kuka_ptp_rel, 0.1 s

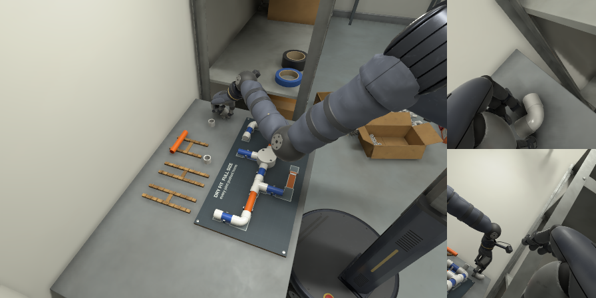R joints -47 39 -19 122 -4 33 13, 258 -102 152, 61 61 -50, 36 35 86, 96, tips 15 -12 123, 21 106 124, 4 106 125, -13 107 122, -28 104 102. L joints 26 16 -29 75 0 -64 45, 622 214 19, 0 0 -100, -95 -30 0, 17, tips 15 -25 124, 15 -69 125, 6 -44 74, -10 -41 66, -21 -39 60. Torso joints 841. Camera -36 718 700, 54 -41 -73, -61 -79 -1

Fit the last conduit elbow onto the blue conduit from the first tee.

L: GRIP(11.0)
L: SET_thumb({thumb_x 0.0, thumb_y -1.2, thumb_z 0.0})
L: SET_index({index_x 0.0, index_y 1.1, index_z 0.0})
